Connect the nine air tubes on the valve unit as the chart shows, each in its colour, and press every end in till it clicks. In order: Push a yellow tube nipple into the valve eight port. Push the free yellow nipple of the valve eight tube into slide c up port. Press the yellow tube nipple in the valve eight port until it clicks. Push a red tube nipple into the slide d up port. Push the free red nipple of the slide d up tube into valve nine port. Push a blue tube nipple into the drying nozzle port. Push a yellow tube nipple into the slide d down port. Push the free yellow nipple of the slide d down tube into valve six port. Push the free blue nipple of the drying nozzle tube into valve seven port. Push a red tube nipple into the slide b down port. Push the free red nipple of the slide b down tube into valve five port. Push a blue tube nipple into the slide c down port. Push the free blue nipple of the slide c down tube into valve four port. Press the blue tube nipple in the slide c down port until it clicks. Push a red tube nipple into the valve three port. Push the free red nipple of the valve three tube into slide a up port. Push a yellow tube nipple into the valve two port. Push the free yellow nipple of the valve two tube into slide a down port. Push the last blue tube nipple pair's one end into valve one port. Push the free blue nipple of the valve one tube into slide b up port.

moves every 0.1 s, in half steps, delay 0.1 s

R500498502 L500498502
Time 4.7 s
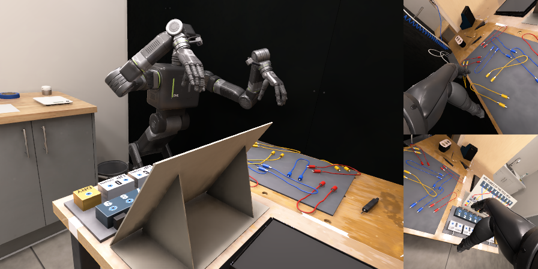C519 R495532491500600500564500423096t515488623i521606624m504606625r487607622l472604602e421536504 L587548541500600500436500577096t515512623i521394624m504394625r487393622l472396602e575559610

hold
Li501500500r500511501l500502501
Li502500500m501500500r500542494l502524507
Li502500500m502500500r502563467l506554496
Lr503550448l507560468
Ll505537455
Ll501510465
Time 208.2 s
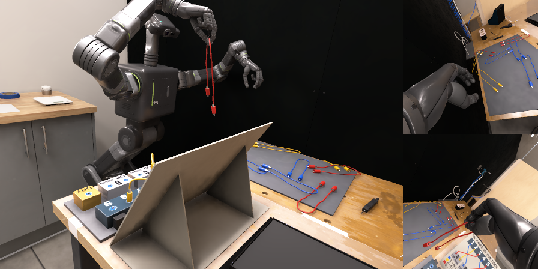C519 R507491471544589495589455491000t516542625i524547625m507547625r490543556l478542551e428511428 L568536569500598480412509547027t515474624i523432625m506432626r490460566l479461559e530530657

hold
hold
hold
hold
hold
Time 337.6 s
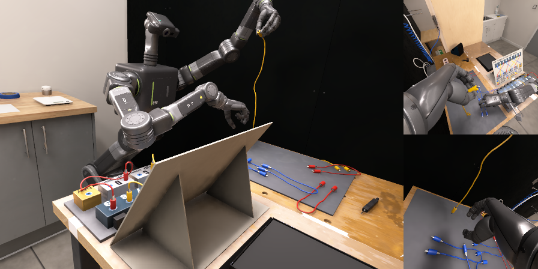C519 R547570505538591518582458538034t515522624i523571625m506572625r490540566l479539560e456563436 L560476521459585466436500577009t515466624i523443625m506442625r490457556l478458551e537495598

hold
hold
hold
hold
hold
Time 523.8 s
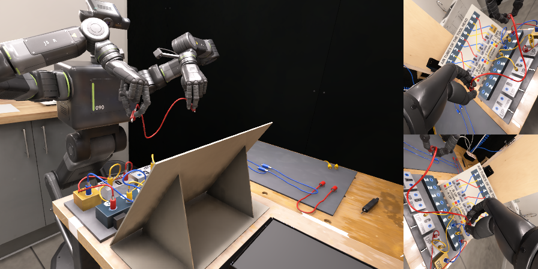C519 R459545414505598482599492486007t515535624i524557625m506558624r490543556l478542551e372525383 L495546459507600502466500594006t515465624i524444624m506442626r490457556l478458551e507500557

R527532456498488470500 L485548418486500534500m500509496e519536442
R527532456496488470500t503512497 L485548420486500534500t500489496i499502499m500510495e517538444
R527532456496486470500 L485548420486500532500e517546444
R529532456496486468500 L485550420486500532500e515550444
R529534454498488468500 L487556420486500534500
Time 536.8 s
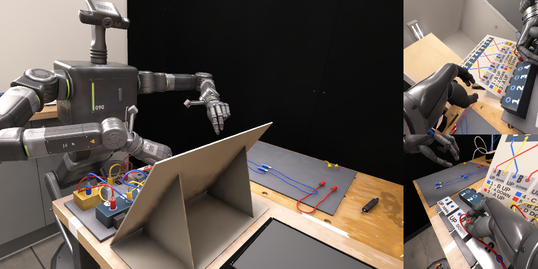C519 R475593444508574567599502487005t517538623i525558626m506559625r490543556l478542551e374564386 L522566466525574438500564576026t515473624i523433625m506433625r490460566l479461560e506539592

R506510504484500520500
R502510506482500506500
R496510506484500494500
R494514504494500490500e486502496
R494516500504500492500
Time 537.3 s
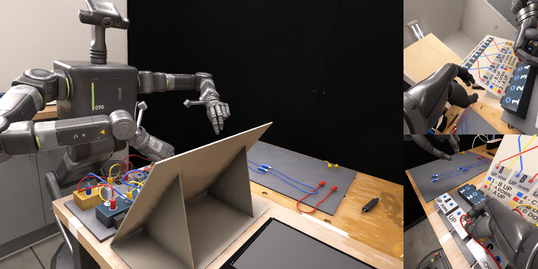C519 R476593444501581559599509486005t517537624i525556625m506559624r490543556l478542551e380560385 L522566466525574438500564576026t515473624i523433625m506433625r490460566l479461560e506539592

R494516498506500496500
hold
hold
R498508500 L500498498
R498504500t500515494i497493497m500494497r500499502l500499501
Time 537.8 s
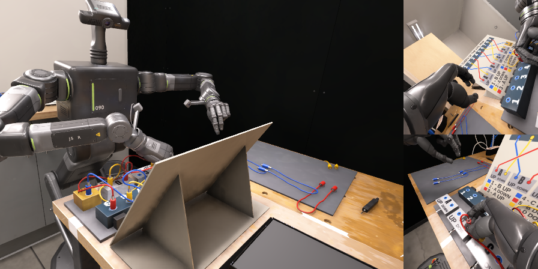C519 R476593444505579561599504486005t517538624i525557625m506559624r490543556l478542551e377561385 L522566466525574438500564576026t515473624i523433625m506433625r490460566l479461560e506539592

R498502500t499500499i499503499m500502499r500499504l501498505
R498500500t498490501i500509500m500508501r500497507l501497506
R498498500t498488501i500510500m500509501r500498507l500499505
R498492498t498488501i499508500m500509502r500499505l500500502 L498496502500498500500
R498476494t499494500i499503500m500507501l500500502 L500490514504490506500
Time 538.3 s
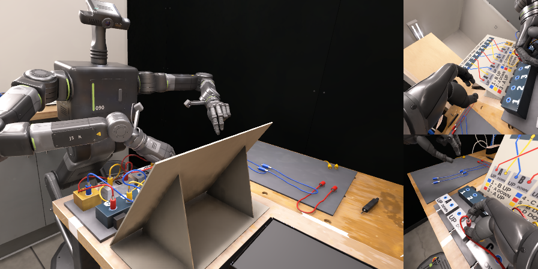C519 R475593444504579561599505486023t515528624i525566625m506565625r490540564l478539557e377561385 L522566466525574438500564577026t515473624i523433625m506433625r490460566l479461560e506539591

R496456490m500503500r500500502 L500484526508480512500
R494430484m500499500r500500501l500500502 L500478536512474516500
R490416478498502500500t500501500l501500502 L502478542514470518500
R478414462494504500500m500498500 L503476544514470520500
R461426450492508502500 L503476544514468522500
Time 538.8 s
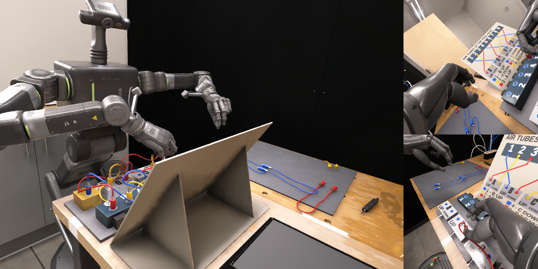C519 R474579440505580560599505485028t515525624i524568625m506569625r490540566l479539560e377555384 L523562474527582450477556579026t515473624i523433625m506433625r490460566l479461560e503536595

R447438439488512502500e442454489 L505476544514468522500
R441448435486514504500e438456493 L504476542514468520500e492482506
R439456431484514504500e428464495 L505476544514468520500
R437462431484514504500 L505474544514468520500
R437468429484514504500 L506476542516470520500
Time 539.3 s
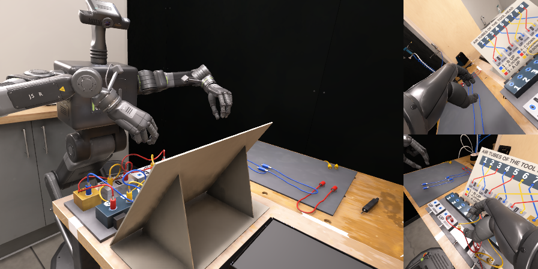C519 R461565424509586550596505474027t515526624i524568625m506568625r490540566l479539560e363544381 L525557486522592467446540574026t515473624i523433625m506433625r490460566l479461560e500533598

R435470429484516504500 L508476542516468520500
R435472429484516504500 L506476542514468520500
R437472431484516504500 L507476544514468520500
R437472431484514504500 L509476544514468520500
R441472433484514502500 L509478544514470520500
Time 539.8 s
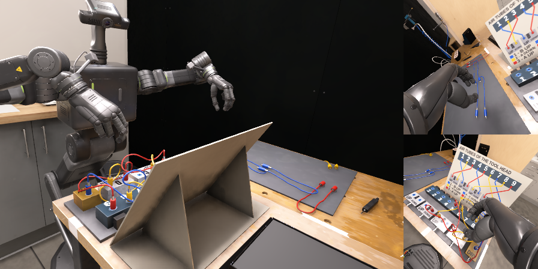C519 R445558405512593535591503460027t515526624i524568625m506568625r490540566l479539560e345540383 L526552498512598484422519559026t515473624i523433625m506433625r490460566l479461560e501530597

R447476443486512502500 L508480538514472518500
R457480452488512504500 L506482532512476516500
R466482460490510504500 L506486526510480512500
R474486468492506502500 L504488520508486510500
R484492482 L502494512504492506500
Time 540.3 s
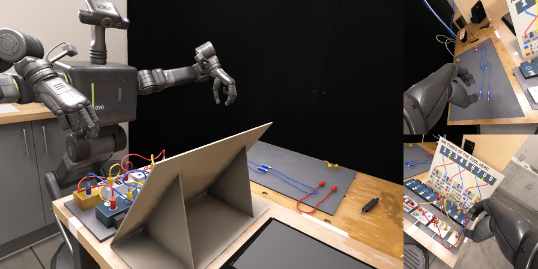C519 R433553392513596524587500450027t515526624i524568625m506568625r490540566l479539560e334538387 L528548507500600495409502542026t515473624i523433625m506433625r490460566l479461560e502526595

R494498494498502500500
hold
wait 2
R500498500
L502498500
R502498500 L504500500
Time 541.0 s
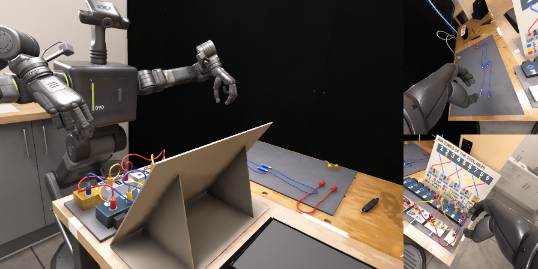C519 R432552390513597522586500449027t515526624i524568625m506568625r490540566l479539560e332538388 L528547508499600496408500540026t515473624i523433625m506433625r490460566l479461560e502526594

hold
hold
hold
hold
B500506499
B501517497
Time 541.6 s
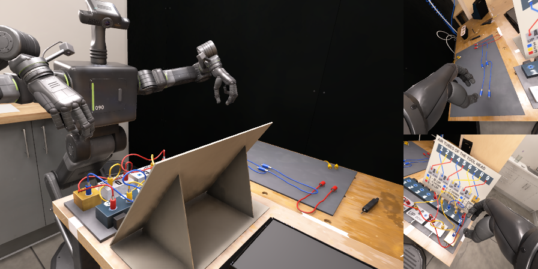C519 R432552390513597522586500449027t515526624i524568625m506568625r490540566l479539560e333538387 L528547508499600496408500540026t515473624i523433625m506433625r490460566l479461560e502526594

B501530494
B501542492
B502552491
B502559489
B502563488
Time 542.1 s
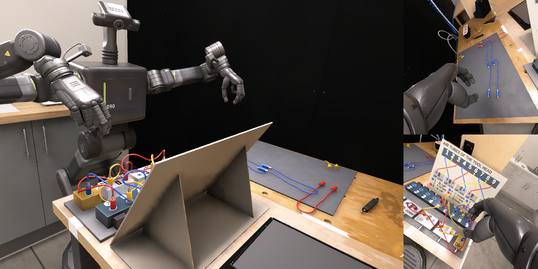C519 R441552401514597522585500448027t515526624i524568625m506568625r490540566l479539560e342538401 L539547518499600497409500541026t515473624i523433625m506433625r490460566l479461560e515526605

B502564488
B503561489
B502558489
B502552490
B501543492
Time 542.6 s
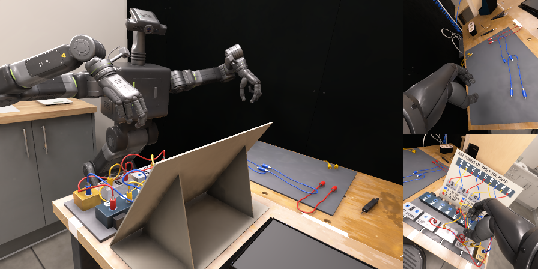C519 R458552423515597521583500444027t515526624i524568625m506568625r490540566l479539560e358538427 L561548535498600496411500545026t515473624i523433625m506433625r490460566l479461560e541526622

B501531494
B501519496
hold
hold
hold
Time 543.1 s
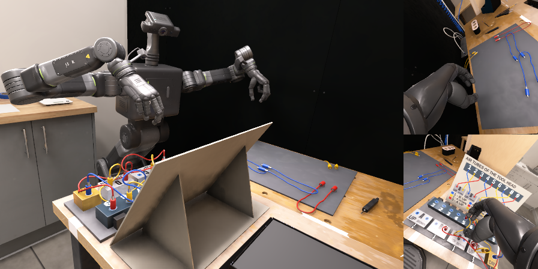C519 R466552433515597521582500442027t515526624i524568625m506568625r490540566l479539560e366538439 L572548543498600496412500547026t515473624i523433625m506433625r490460566l479461560e553525630

hold
hold
hold
hold
hold
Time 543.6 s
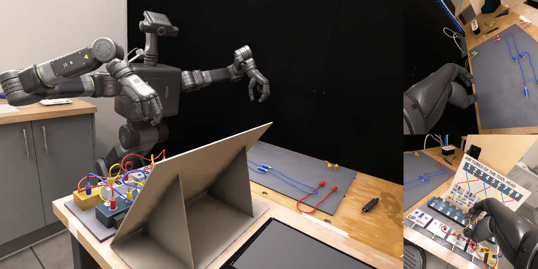C519 R466552432515597521582500442027t515526624i524568625m506568625r490540566l479539560e366538438 L571547542498600497412500547026t515473624i523433625m506433625r490460566l479461560e552526630

L500506482500512500500t500501500i500499500m500499500
L504512466500524500500
L507518454500534500500
L507520450500538498500
L507522446500540498500
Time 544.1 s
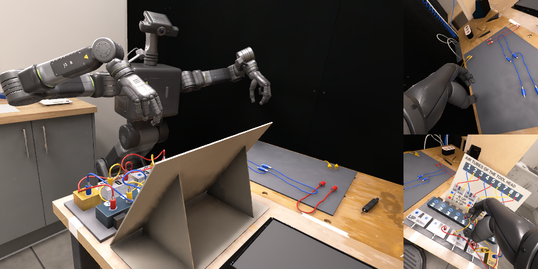C519 R466552432515597521582500442027t515526624i524568625m506568625r490540566l479539560e366538438 L572550537498600497419500559027t515474624i523432625m506432625r490460566l479461560e554526628

L507522446500540498500
L507522446498542498500
L507522448498540498500
L507522448498540500500
L505522446500540500500e514494462
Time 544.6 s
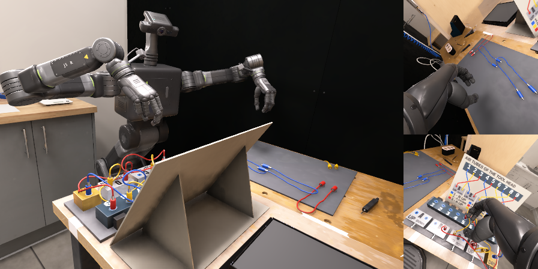C519 R466552432515597521582500442027t515526624i524568625m506568625r490540566l479539560e366538438 L574556523498600498446501584028t515474624i523432625m506432625r490460566l479461560e557526621

L507522446500540498500
L507522446500540498500
L507524448498540500500
L505524448498540500500
L505526448500540498500
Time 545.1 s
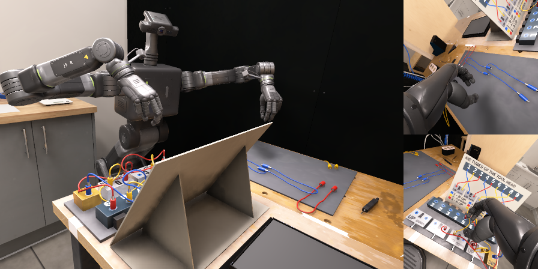C519 R466552432515597521582500442027t515526624i524568625m506568625r490540566l479539560e366538438 L576562508498600499478500598028t515474624i523432625m506432625r490460566l479461560e561526609

L505526448500540498500
L507530448500542498500
L507532448498540498500
L507536448498540498500
L505540448500540500500
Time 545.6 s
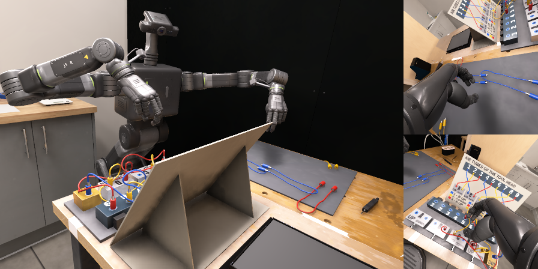C519 R466552432515597521582500442027t515526624i524568625m506568625r490540566l479539560e366538438 L578570495499600500515500599028t515474624i523432625m506432625r490460566l479461560e564530592

L505550448500542498500e495524414
L505556450500540498500
L505554454500536498500
L504548460500530498500
L504538470498524498500
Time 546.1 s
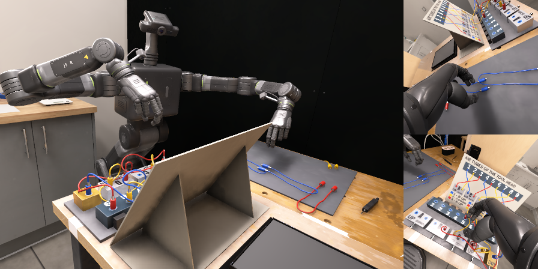C519 R466552432515597521582500442027t515526624i524568625m506568625r490540566l479539560e366538438 L579583481499600501548500588028t515474624i523432625m506432625r490460566l479461560e562538570

L504528478498518498500
L502514490500510500500
L500502498500504500500
hold
hold
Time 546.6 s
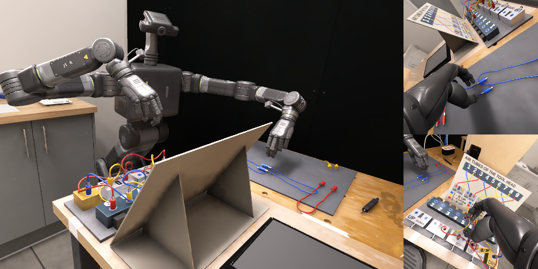C519 R466552432515597521582500442027t515526624i524568625m506568625r490540566l479539560e366538438 L580589476500600500559500580028t515474624i523432625m506432625r490460566l479461560e558542559

hold
hold
L500498504
hold
L502496504
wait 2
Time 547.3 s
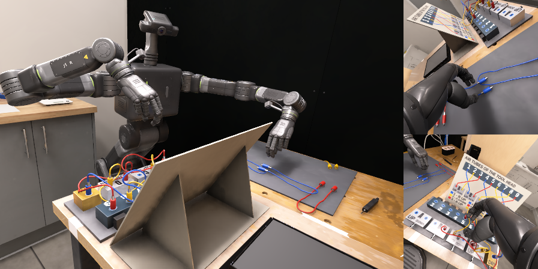C519 R466552432515597521582500442027t515526624i524568625m506568625r490540566l479539560e366538438 L580589476500600500559500581028t515474624i523432625m506432625r490460566l479461560e559542559

L498498504
L498502504t500498500i500502500m500502500
L490518512i500501500m500501500
L484538518t500493499i500503499m500503499r500500498l500500499
L482546520t500501500i501500500m501500500r499500500l501500500
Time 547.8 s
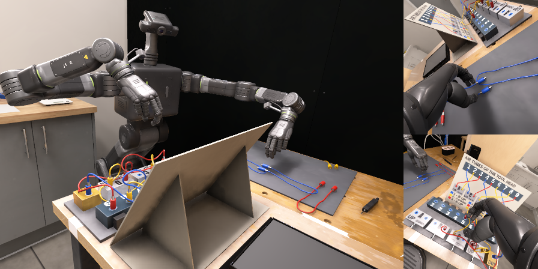C519 R466552432515597521582500442027t515526624i524568625m506568625r490540566l479539560e366538438 L579592477500600500559500581025t515473624i523433625m506433625r490460566l479461560e559542561

L486544516500498500500t500496500i500502500m500502500r500500499l500500499
L492540510t500501501i500500501m500501501r500500501l500500501e502514516
L498534508t500498500i500501500m500501500l500500501
L502518508t500502500
L506506512
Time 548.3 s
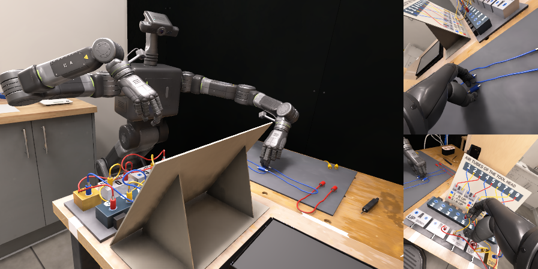C519 R466552432515597521582500442027t515526624i524568625m506568625r490540566l479539560e366538438 L577603480500600501559499581020t515470624i524435625m506435625r490460566l479461560e561547566

L506500512
L506502512
L504504510
L504506508
hold
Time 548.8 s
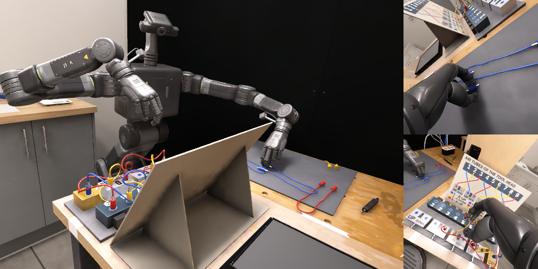C519 R466552432515597521582500442027t515526624i524568625m506568625r490540566l479539560e366538438 L579604482500600501559500581022t515472624i524435625m506435625r490460566l479461560e561548568

hold
hold
hold
hold
L498498502
hold
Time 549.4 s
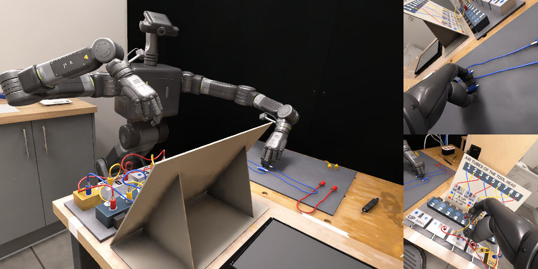C519 R466552432515597521582500442027t515526624i524568625m506568625r490540566l479539560e366538438 L579604482500600501559500581022t515472624i524435625m506435625r490460566l479461560e561549568

L498498502
hold
hold
hold
L500498502
hold
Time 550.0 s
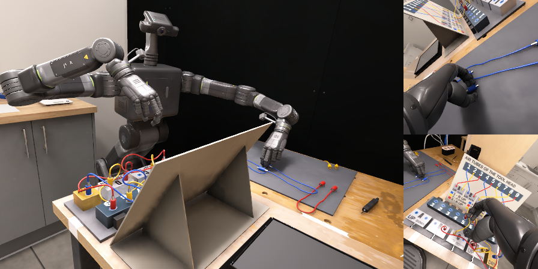C519 R466552432515597521582500442027t515526624i524568625m506568625r490540566l479539560e366538438 L578604482500600501559500581022t515472624i524435625m506435625r490460566l479461560e561549568

L500500500
hold
L500498502
hold
Lt500496500i500504500m500504500
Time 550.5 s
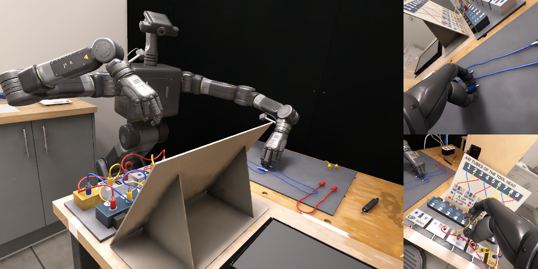C519 R466552432515597521582500442027t515526624i524568625m506568625r490540566l479539560e366538438 L579604482500600501559500581022t515472624i524435625m506435625r490460566l479461560e561549567

L500500502
Lt500496500i500504500m500504500
Lt500497500i500504500m500505500
Lt500496500i500504500
Lt500496500i500504500m500504500
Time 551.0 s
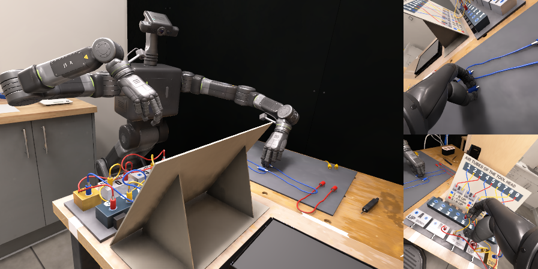C519 R466552432515597521582500442027t515526624i524568625m506568625r490540566l479539560e366538438 L579604482500600501559500581013t515468624i524441625m506441625r490460566l479461560e561549567

L498500502t500498500i499500500m500501500l500500499
Lt500493498i499501499m500502499r500500498l500500498
Lt501489497i499503499m499504498r500500497l501500497
Lt501490497r500500497
Lt501490497i500505499m500505498r500500497l501499497
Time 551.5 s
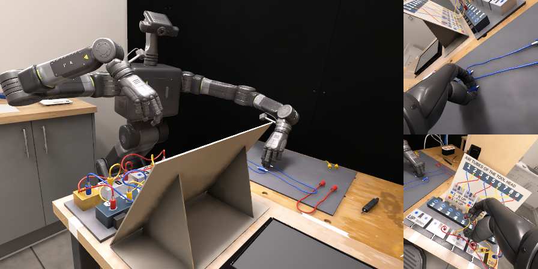C519 R466552432515597521582500442027t515526624i524568625m506568625r490540566l479539560e366538438 L579604482500600501559500581010t515467624i523442625m506442625r490460564l479461558e561549567

Li499506498r500500497
Lr500500497l500500498
Li499505498r500500497l500500498
hold
Lm499505498r500499497l500499498
hold
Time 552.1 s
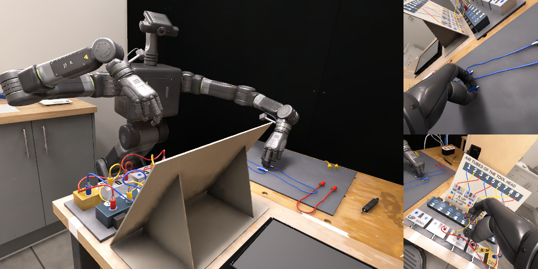C519 R466552432515597521582500442027t515526624i524568625m506568625r490540566l479539560e366538438 L579604482500600501559500581009t515467624i523443625m507442625r490460559l479460554e561549567

hold
Lr500499499l500499498
hold
hold
Lr499499499
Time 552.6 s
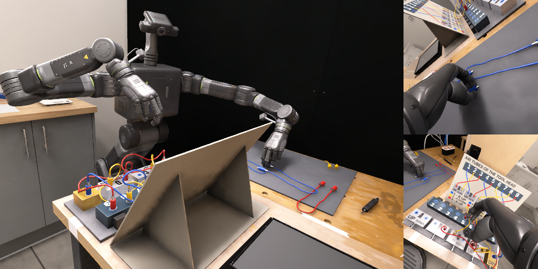C519 R466552432515597521582500442027t515526624i524568625m506568625r490540566l479539560e366538438 L579604482500600501559500581009t515467624i523443625m506442625r490458557l478458551e561549567

hold
hold
hold
hold
hold
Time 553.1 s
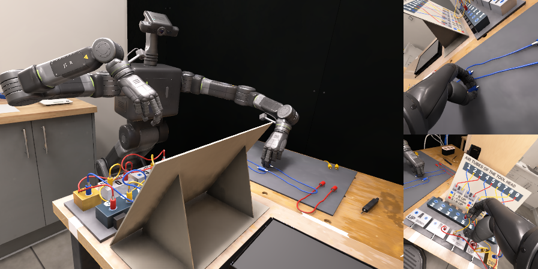C519 R466552432515597521582500442027t515526624i524568625m506568625r490540566l479539560e366538438 L579604482500600501559500581009t515467624i523443625m506442625r490458556l478458551e561549567

hold
hold
hold
hold
hold
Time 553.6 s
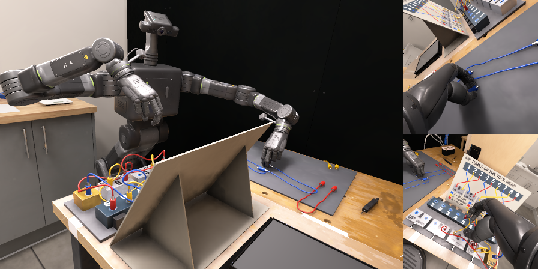C519 R466552432515597521582500442027t515526624i524568625m506568625r490540566l479539560e366538438 L579604482500600501559500581009t515467624i523443625m506442625r490458556l478458551e561549567

hold
hold
hold
hold
hold
